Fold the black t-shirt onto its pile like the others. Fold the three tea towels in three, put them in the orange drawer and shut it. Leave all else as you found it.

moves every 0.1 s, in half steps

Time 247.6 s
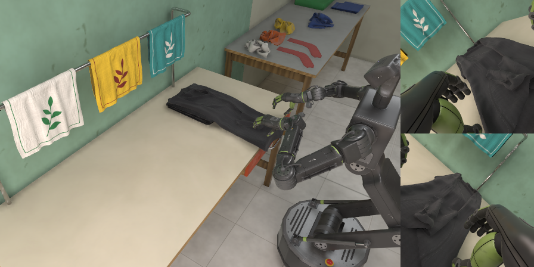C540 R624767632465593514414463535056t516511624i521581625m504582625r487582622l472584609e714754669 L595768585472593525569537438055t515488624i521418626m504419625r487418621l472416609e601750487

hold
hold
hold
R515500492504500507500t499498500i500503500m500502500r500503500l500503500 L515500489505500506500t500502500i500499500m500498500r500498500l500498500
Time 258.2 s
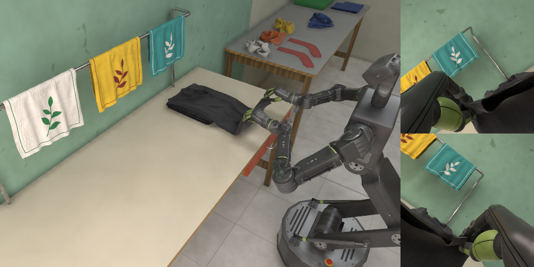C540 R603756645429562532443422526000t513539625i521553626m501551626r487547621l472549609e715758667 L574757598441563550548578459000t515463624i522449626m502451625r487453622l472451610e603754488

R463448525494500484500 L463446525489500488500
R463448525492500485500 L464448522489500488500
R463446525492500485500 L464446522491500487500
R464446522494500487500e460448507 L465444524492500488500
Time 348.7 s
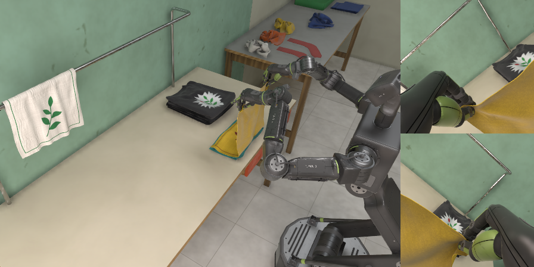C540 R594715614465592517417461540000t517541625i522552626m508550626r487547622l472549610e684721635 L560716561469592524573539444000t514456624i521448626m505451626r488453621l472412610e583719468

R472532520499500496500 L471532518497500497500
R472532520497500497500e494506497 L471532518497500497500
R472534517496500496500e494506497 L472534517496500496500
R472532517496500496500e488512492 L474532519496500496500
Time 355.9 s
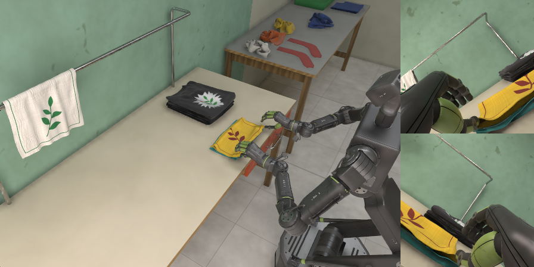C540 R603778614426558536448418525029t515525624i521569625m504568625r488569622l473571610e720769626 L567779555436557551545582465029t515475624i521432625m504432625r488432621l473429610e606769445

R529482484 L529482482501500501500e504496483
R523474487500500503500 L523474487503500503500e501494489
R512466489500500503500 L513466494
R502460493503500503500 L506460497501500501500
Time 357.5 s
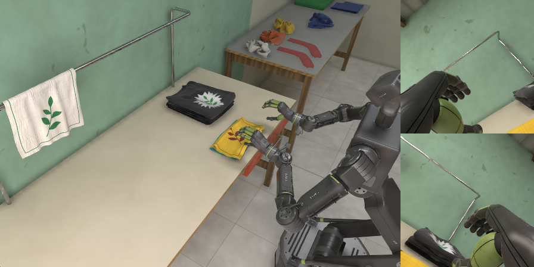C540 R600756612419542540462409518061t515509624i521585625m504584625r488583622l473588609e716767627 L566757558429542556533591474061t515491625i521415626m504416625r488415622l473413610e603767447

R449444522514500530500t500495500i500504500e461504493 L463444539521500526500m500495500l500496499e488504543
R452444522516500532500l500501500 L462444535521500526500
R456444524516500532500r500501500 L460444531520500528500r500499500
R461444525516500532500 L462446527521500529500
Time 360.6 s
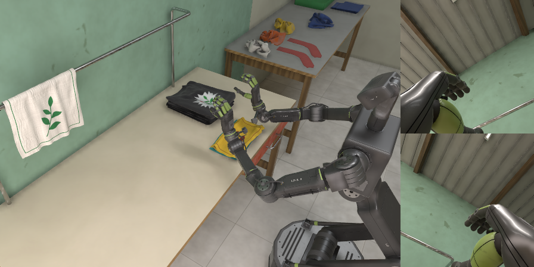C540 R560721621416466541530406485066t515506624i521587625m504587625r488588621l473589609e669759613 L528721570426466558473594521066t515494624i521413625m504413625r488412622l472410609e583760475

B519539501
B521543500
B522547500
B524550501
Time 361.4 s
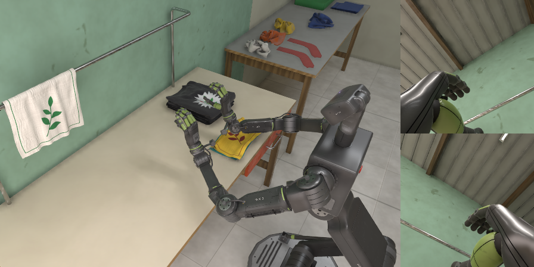C540 R519720594415466541531406485066t515506624i521587625m504587625r488588621l473589609e628759587 L487721543426466558473594521066t515494624i521413625m504413625r488412622l472410609e542760449

B530563501
B531564500
B531564500
B532565501
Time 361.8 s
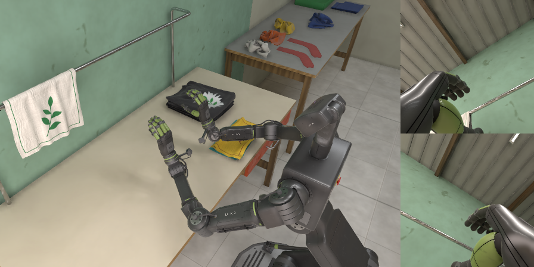C540 R492720577415466541530406485066t515506624i521587625m504587625r488588621l473589609e601759570 L460721526426466558473594521066t515494624i521413625m504413625r488412622l472410609e515760432

B532566501
B531565500
B531565500
B530564501
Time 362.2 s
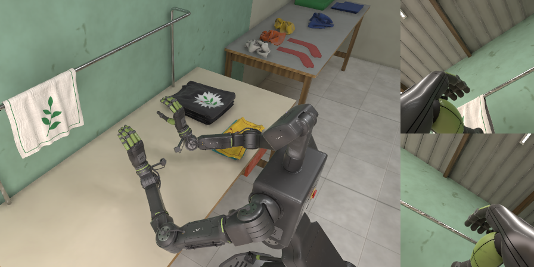C540 R465720560415466541530406485066t515506624i521587625m504587625r488588621l473589609e573759553 L433721509426466558473594521066t515494624i521413625m504413625r488412622l472410609e488760415

B529561501
R503498500 B529559500
B528557500
B526555500
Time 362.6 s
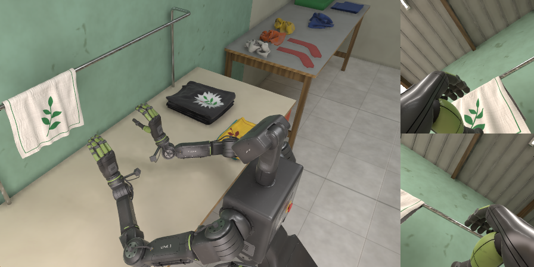C540 R440721544415466541531406485066t515506624i521587625m504587625r488588621l473589609e548759537 L408721493426466558473594521066t515494624i521413625m504413625r488412622l472410609e463760399

B525552501
B523548501
B521544500
B519541500
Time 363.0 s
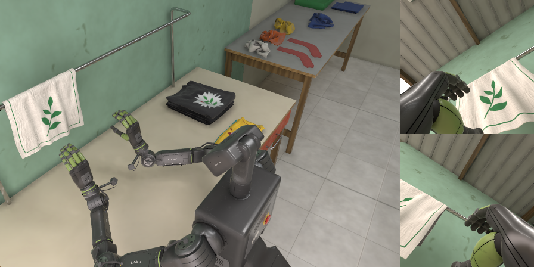C540 R419721531415466541530406485066t515506624i521587625m504587625r488588621l473589609e528759524 L387722479426466558473594521066t515494624i521413625m504413625r488412622l472410609e443760386

B517536500
B515531500
B513527500
B511522500
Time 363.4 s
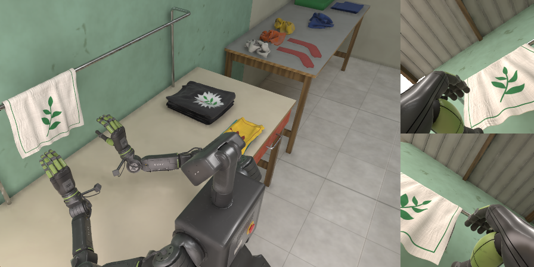C540 R405721522415466541530406485066t515506624i521587625m504587625r488588621l473589609e515759516 L374722471426466558473594521066t515494624i521413625m504413625r488412622l472410609e429760377

B509517500
B506512501
B503507501
hold
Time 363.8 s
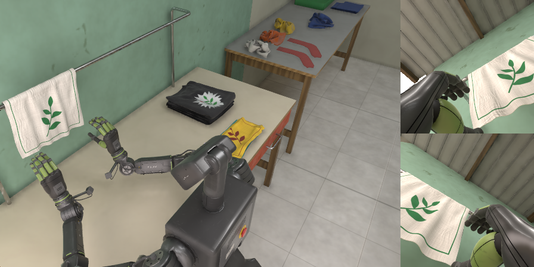C540 R400721518415466540530406485066t515506624i521587625m504587625r488588621l473589609e509759512 L368722467426466558473594521066t515494624i521413625m504413625r488412622l472410609e424760373

hold
hold
hold
hold
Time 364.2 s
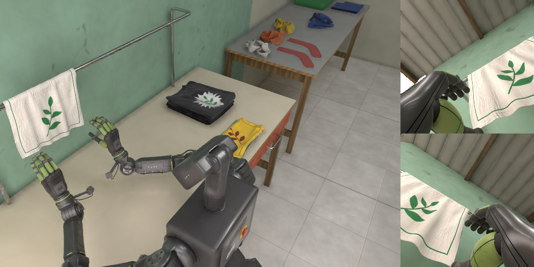C540 R400721519415466541531406485066t515506624i521587625m504587625r488588621l473589609e509759512 L369721467426466558473594521066t515494624i521413625m504413625r488412622l472410609e424760373

hold
hold
hold
R496498501 L496496501
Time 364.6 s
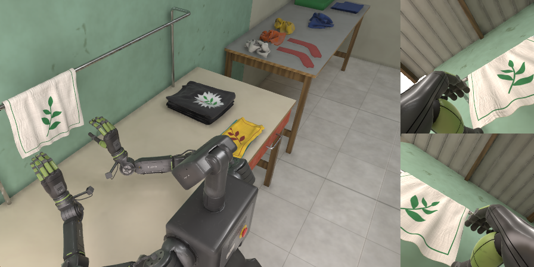C540 R400721519415466541531406485066t515506624i521587625m504587625r488588621l473589609e509759512 L368721467426466558473594521066t515494624i521413626m504413625r488412622l472410609e424760373

R489500502 L488496505
R481502503 L483494508
R476502506 L476494509
R474502507500502500500 L474494510
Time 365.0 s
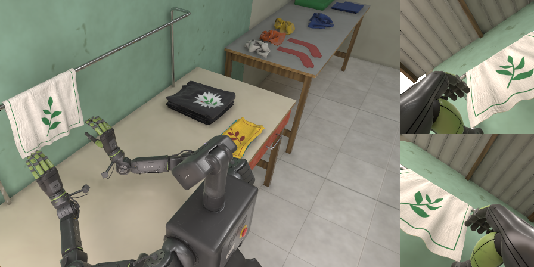C540 R395721520415466541531406485066t515506624i521587625m504587625r488588621l473589609e505758510 L363721469426466558473594521066t515494624i521413625m504413625r488412622l472410609e423757377

R474502504 L476494509
R480500505 L480494508
R487498504 L487494506
hold
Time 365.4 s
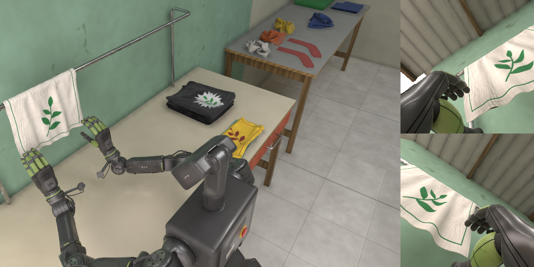C540 R391722521416466541530406485066t515506624i521587625m504587625r488588621l473589609e499756507 L359720471426466558473594521066t515494624i521413625m504413625r488412622l472410609e423755382

R500498500 L501496499
hold
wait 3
R504496499 L503496500
L506496500
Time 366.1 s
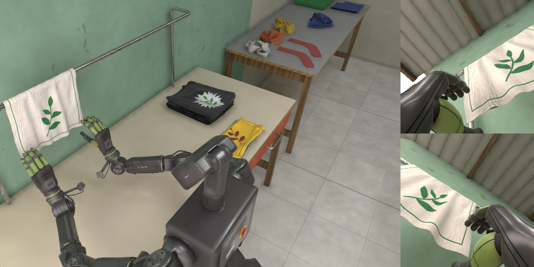C540 R391722521415466541530406485066t515506624i521587625m504587625r488588621l473589609e499756506 L359720471426466558473594521066t515494624i521413625m504413625r488412622l472410609e423754382

hold
hold
hold
R500496500 L497496500
R496496504 L491492502
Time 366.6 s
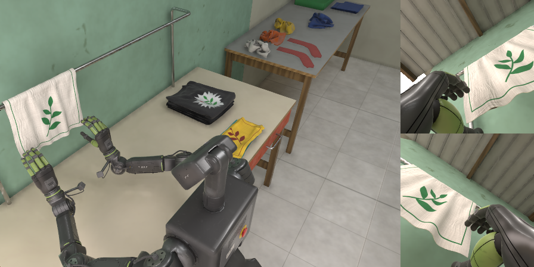C540 R391722522416466541530406485066t515506624i521587625m504587625r488588621l473589609e499755506 L359720471426466558473594521066t515494624i521413625m504413625r488412622l472410609e423754382

R491494505 L488488505
R488490508 L484486506
R488488508 L483484508
R488486508 L485482508
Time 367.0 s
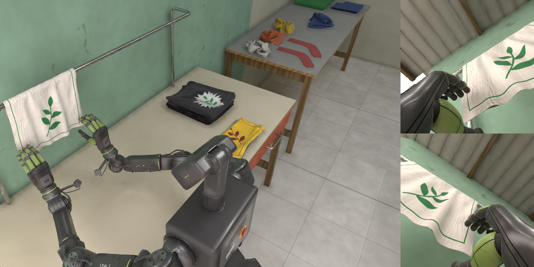C540 R388721524416466541530406485066t515506624i521587625m504587625r488588621l473589609e496753505 L355717473426466558473594521066t515494624i521413625m504413625r488412622l472410609e422751386

R488482508 L488482508
R488480508 L488480508
R491476505 L494476505
R497474500 L499474501
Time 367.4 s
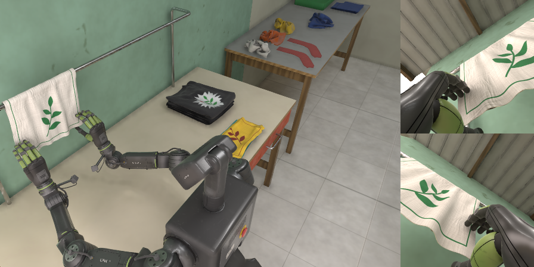C540 R385717525415466541530406485066t515506624i521587625m504587625r488588621l473589609e493749503 L352713475426466558473594521066t515494624i521413626m504413625r488412622l472410609e422748389

R503478500 L500478497
R503482500 L501482499
hold
hold
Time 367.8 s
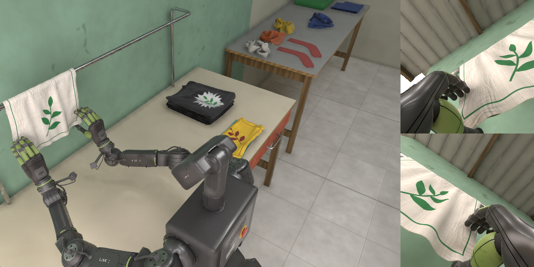C540 R384713526416466541530406485066t515506624i521587625m504587625r488588621l473589609e493748504 L352710475426466558473594521066t515494624i521413625m504413625r488412622l472410609e422746389

hold
hold
hold
hold
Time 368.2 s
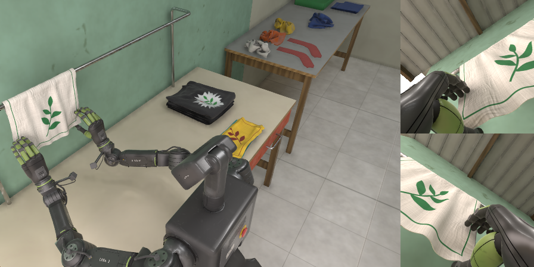C540 R384714526416466541530406485066t515506624i521587625m504587625r488588621l473589609e493748504 L352710475426466558473594521066t515494624i521413625m504413625r488412622l472410609e422746389

hold
hold
hold
hold
R504496499
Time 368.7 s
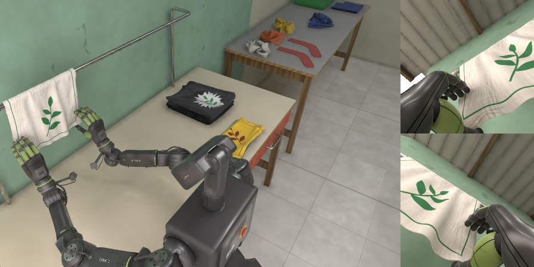C540 R384714525416466541530406485066t515506624i521587625m504587625r488588621l473589609e493748504 L352710475426466558473594521066t515494624i521413626m504413625r488412622l472410609e422746389

hold
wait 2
Rt500505500i500495500m500495500r500495500l500497500 L503498497t500494500i500505500m500505500r500505500l500504500
R503500497l500497500 L503500497
Rt500505500i500495500m500495500r500495500l500498500 Lm500505500r500505500l500504500
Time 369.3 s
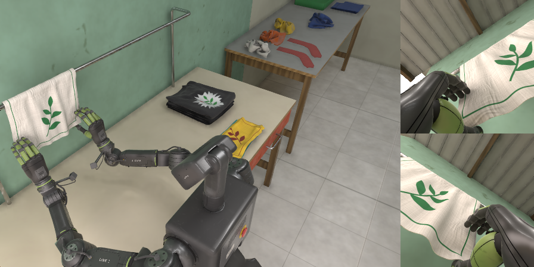C540 R384714525416466541530406485060t515509624i521584625m504584625r488584621l473584611e493748504 L352710475426466558473594521059t515490624i521416626m504416625r488416622l473414609e422746389

R501500499t500504500i500495500m500495500r500495500l499502499 L504500499t500496500i500505500m500505500r500505500l500505500
R503500500t500504500i500495500m500495500r500495500l499503498 L504500499t500496500i500505500m500505500r500505500l500505500
R504500499t500504500i500495500m500495500r500495500l499504498 L504502499t500496500i500505500m500505500r500505500l500505500
Rt500504500i500495500m500495500r500495500l499508498 Lt500496500i500505500m500505500r500505500l500505500
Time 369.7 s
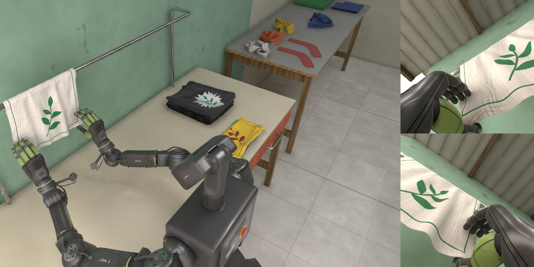C540 R384714526416466541530406485049t515514624i521578625m504578625r488578621l473582611e493749504 L352711475426466558473594521049t515485624i521422626m504422625r488421622l472419609e422747389

R503500497t500504500i500495500m500495500r500495500 L503500497t500496500i500505500m500505500r500505500l500505500
R503502497t500504500i500495500m500495500r500495500 L503500497t500496500i500505500m500505500r500505500l500505500
Rt500504500i500495500m500495500r500495500 L503502497t500496500i500505500m500505500r500505500l500505500
R504500499t500504500i500495500m500495500r500495500 Lt500496500i500506500m500505500r500505500l500505500
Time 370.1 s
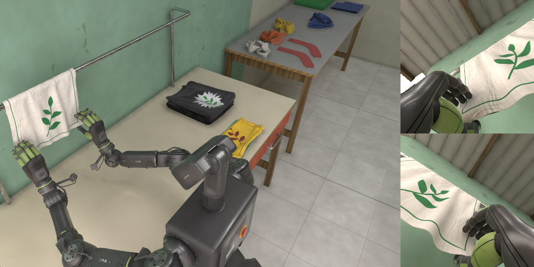C540 R384715525416466541530406485039t515518624i521572625m504572625r488572621l472590609e493749504 L352712475426466558473594521038t515481624i521428626m504428625r488428622l472426609e422747389

Rt500504500i500495500m500495500r500495500 L504500499t500496500i500506500m500505500r500505500l500505500
R504500499t500504500i500495500m500495500r500495500 L504500499t500496500i500506500m500505500r500505500l500505500
Rt500504500i500495500m500495500r500495500 L503500497t500496500i500506500m500505500r500505500l500505500
R501500499t500504500i500495500m500495500r500495500 L503500497t500495500i500506500m500505500r500505500l500505500
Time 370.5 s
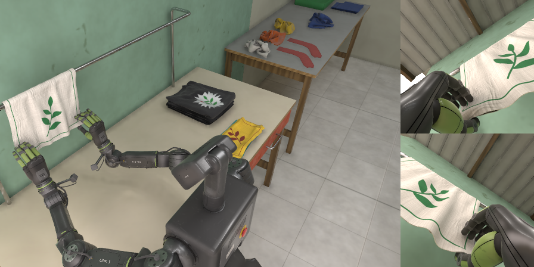C540 R385716525416466541530406485028t515523625i521566625m504565625r488566621l472590609e493749504 L352712475426466558473594521027t515476624i521435626m504434625r488434622l472432609e422747389

R501500499t500504500i500495500m500495500r500495500 L503502497t500495500i500506500m500505500r500505500l500505500
R503500497t500505500i500495500m500495500r500495500 Lt500495500i500506500m500505500r500505500l500505500
Rt500505500i500495500m500495500r500495500 L504500499t500495500i500506500m500505500r500505500l500505500
R504500499t500505500i500495500m500495500r500495500 L504500499t500495500i500506500m500505500r500505500l500505500
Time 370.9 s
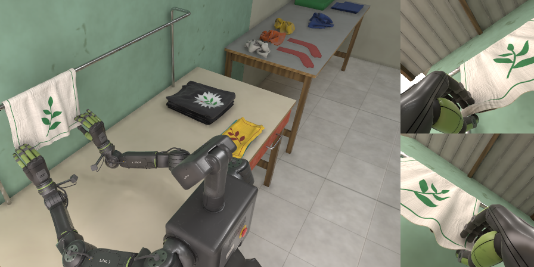C540 R384716525415466541530406485016t515528625i521560626m504559625r488560622l472590609e493749503 L352713475426466558473594521014t516471624i521442626m504441625r488440622l472438609e422748389

R504500499t500504500i500494500m500495500r500495500 L504500499t499495500i500506500m500505500r500505500l501505500
Rt500504500i500494500m500495500r500495500 Lt499495500i500507499m500505500r500505500l501505500
Rt500505500i500494500m500495500r500495500 Lt500495500i500507499m500505500r500505500l500505500
Rt500505500i500494499m500495500r500495500 Lt500494500i500506499m500505500r500506500l500505500
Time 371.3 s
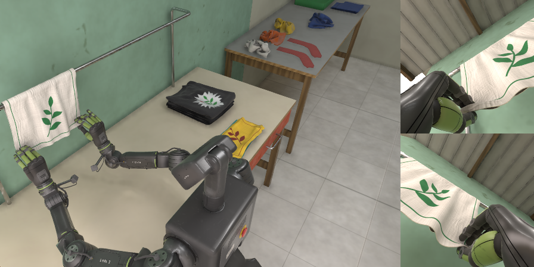C540 R385717525416466541530406485005t516533625i521553626m504553625r488554622l472590609e493749503 L353714475426466558473594521002t515465625i521450626m504447626r488446622l473444609e422748389

Rt499505500i500494499m500495500r500495500 Lt500494500m500506500r500506500l500505500
Rt499505500m500495500r500495500 Li500502499m500505499r500505500l500505500
Rt500506500i500496499 Lt502483494i499509496m500504497
Rt500507499 Lt504469486i497518492m501508495
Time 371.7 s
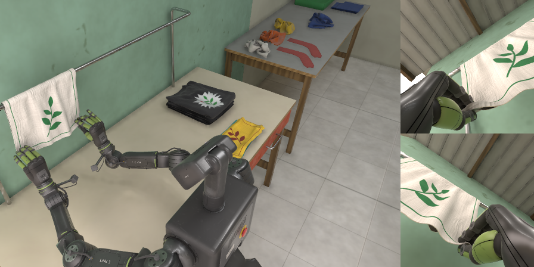C540 R385717525416466541530406485000t514536626i521549625m504549626r488548622l472590609e493749503 L353714475426466558473594521000t514463625i522449625m504450626r488452622l472450609e422748389

Rt501511497i499494498m500496498 Lt506460478i496524488m501511493
Rt503524490i498486494m501492496 Lt506462479m501511494
Rt505536481i497480490m501489493l500499500 Lt507464480i496522489
Rt506539478i497478488m501488493
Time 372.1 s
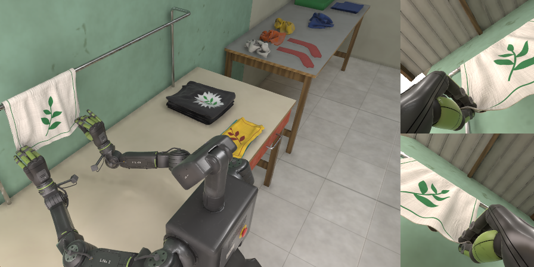C540 R385717525416466541530406485000t514539625i521548625m505548626r488548622l472590609e493749503 L353714475426466558473594521000t513460624i522452625m504450625r488453622l472451609e422748389

Rt506538479i497478489l500498500
Rl500498501
Rl500497501
hold
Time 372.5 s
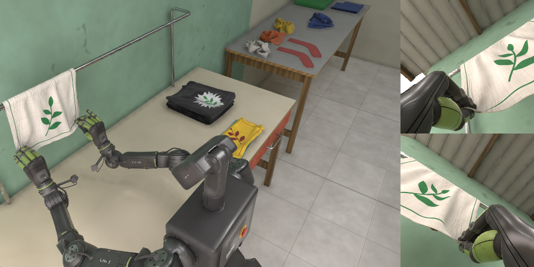C540 R385717525416466541530406485000t514540624i522548625m505547625r488547622l472587610e493749503 L353714475426466558473594521000t512459624i521453625m504450625r488453622l472451609e422748389

Rl501500500
Rl500501500
L503498497
R510496493l500501500 L512496492
R523492487499500499500 L523494484
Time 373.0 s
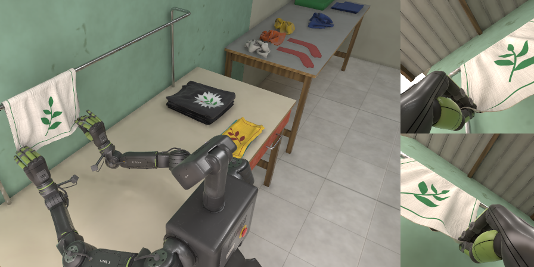C540 R385717525416466541530406485000t514540624i522548625m505547625r488547622l472587610e493750504 L353713474426466558473594521000t512459624i521453625m504450625r488453622l472451609e422748388

R539484478497500497500 L538488473497502497500
R552474471496500496500 L550480465496502496500
R557464467496500493500 L555472463496500493500
R555458469498500491500 L554466464496500493500t508465481
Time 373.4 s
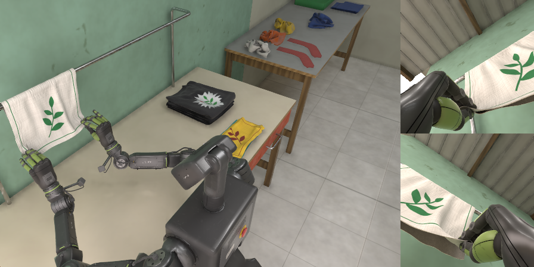C540 R395712519414471542526404487000t514541624i522548625m504548626r488547622l472587610e505756512 L363710468425471559477596518000t512459623i521454624m504450625r488453622l472451609e421754373

R549452474496500490500 L547460468493500493500
R544446476495500491500 L541454474492500491500
R533450480496500493500 L532456479493500493500
R523460487497500494500 L523464484496500496500
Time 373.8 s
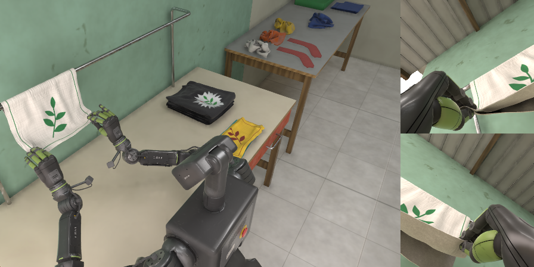C540 R404702514412479543519402491000t514541624i522548625m504548626r488547622l472587610e513758516 L371702462423479560483598513000t512459623i521454624m504450625r488453622l472451609e422756364

R513476494499498496500 L513478491497500497500
R506490497
hold
hold
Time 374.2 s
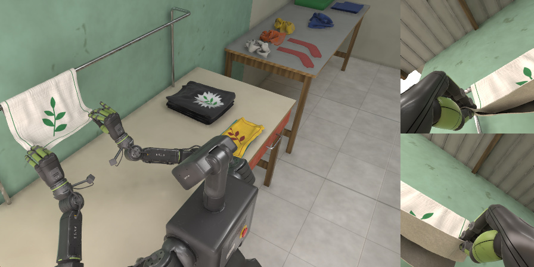C540 R405699514412481543517402491000t514541624i522548625m504548626r488547622l472587610e514757516 L372700461423481560485598511000t512459623i521454624m504450625r488453622l472451609e421756363

hold
hold
hold
hold
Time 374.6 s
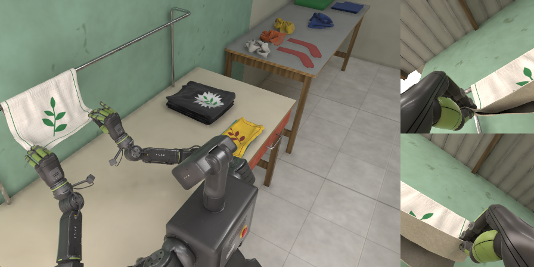C540 R405699513412481543517402491000t514541624i522548625m504548626r488547622l472587610e513757516 L373700461423481560485598512000t512459623i521454624m504450625r488453622l472451609e421756363

hold
hold
R509492495t505529486i497483492m501490495l500502500 L509492495t507471486i497516492m501509496
R517486489499502499500t504521491i498487494m500493496 L517486489t506479491i498511495m501507497
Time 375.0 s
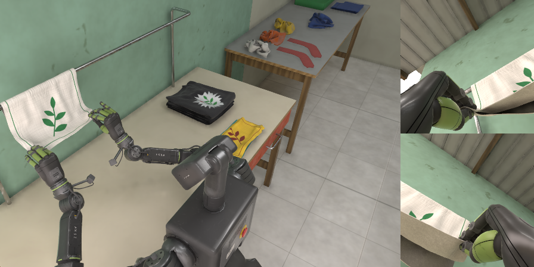C540 R406699513412481543517402491000t513541624i522548625m504547626r488547622l472588610e514757516 L373699461423481561485598512000t512459623i521454624m504450625r488453622l472451609e421756363

R529480484t503516494i498490496m501494497 L528480483499500499500t505485495i498508497m501505498
R535474479499500499500t504512496i500492497m502496498 L535476479t504488496i498506497
R536472478t504510497i502493497l500499500 L536474478t503491497i498504498m500504498
R535470479t503508498i500494498m501496498e509492510 L534472477t504493498i499504499
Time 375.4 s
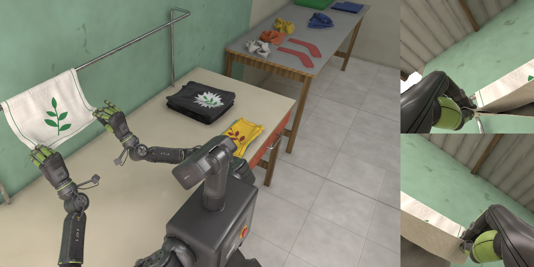C540 R412694509412482543516402492000t513540624i522548625m504548626r488547622l472589609e516758517 L380695457423482561486598511000t512460624i522454624m504449626r488453622l472451609e422757360

R533470480t502507498i499495498 L532470479t504494498i499503499m500504498
R532468479t502506498m500497498 L533468480500500500500t504494499i499502499m500504499
R531466480500500500500t502505498i499496498 L533468480t504495499e494484487
R532466482t502505499 L532466482t504495499
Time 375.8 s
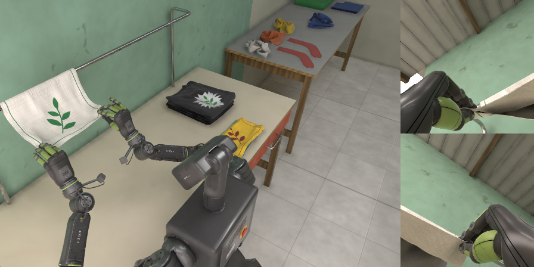C540 R419688505412482543516402492000t513539624i522548625m503548626r488547622l472588609e518756520 L386688452423482561486598511000t511461624i521454624m503449626r488453622l472451609e421755356

R532466482t502505499i499497499 L529466482i500502500
R528466483 L529464482t504495499
R522470485 L525470486
R516478491 L516478491
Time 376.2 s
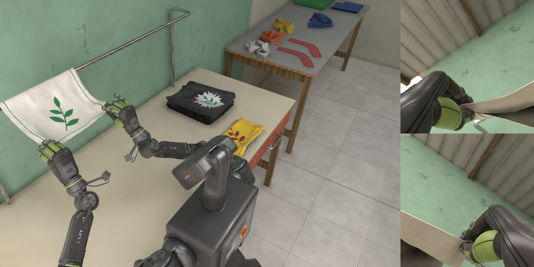C540 R425681501412482543516402492000t513539625i522548625m503549626r488547622l472588609e518753521 L392682449423482561486598511000t512462625i522453625m503449627r488453622l472451609e420751355

R509488495t502505499 L509488495500500500500
Li499502499
Lm501503498
hold
